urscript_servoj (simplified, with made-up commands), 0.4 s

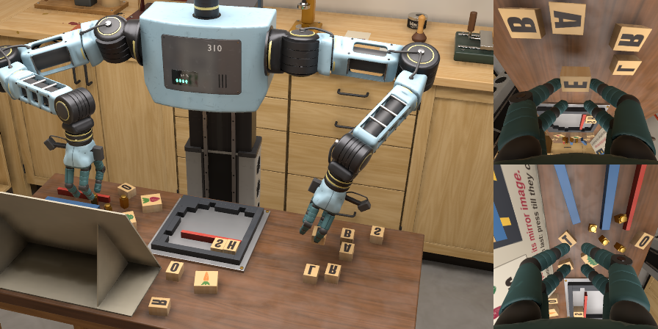R joints 61 68 -69 132 -102 92 67, 355 -226 125, 0 0 -100, -100 9 0, 15, tips 19 -16 131, 19 16 131, -19 16 131, -19 -16 131. L joints 96 95 -118 125 -85 63 22, 331 309 74, -1 -34 -94, 100 -5 1, 36, tips 19 26 131, 19 -27 131, -19 -20 130, -19 20 130. Torso joints 787. Base. Camera 1584 391 991, -84 -16 -51, -19 98 0
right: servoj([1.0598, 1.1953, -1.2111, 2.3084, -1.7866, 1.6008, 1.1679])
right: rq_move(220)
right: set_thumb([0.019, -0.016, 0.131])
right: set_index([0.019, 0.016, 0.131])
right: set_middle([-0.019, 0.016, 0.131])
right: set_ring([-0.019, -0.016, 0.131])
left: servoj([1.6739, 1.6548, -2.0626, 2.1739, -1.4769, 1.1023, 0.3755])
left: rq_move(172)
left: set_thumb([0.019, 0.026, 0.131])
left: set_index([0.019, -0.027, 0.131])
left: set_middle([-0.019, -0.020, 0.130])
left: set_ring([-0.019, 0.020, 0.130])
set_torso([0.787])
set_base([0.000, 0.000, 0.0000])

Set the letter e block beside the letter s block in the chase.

right: servoj([1.0593, 1.1963, -1.2111, 2.3075, -1.7869, 1.5997, 1.1661])
right: rq_move(221)
right: set_ring([-0.019, -0.015, 0.131])
left: servoj([1.6624, 1.3795, -1.9933, 2.2710, -1.5153, 1.0565, 0.7407])
left: rq_move(209)
left: set_thumb([0.019, 0.016, 0.128])
left: set_index([0.019, -0.011, 0.127])
left: set_middle([-0.019, -0.011, 0.127])
left: set_ring([-0.019, 0.012, 0.127])
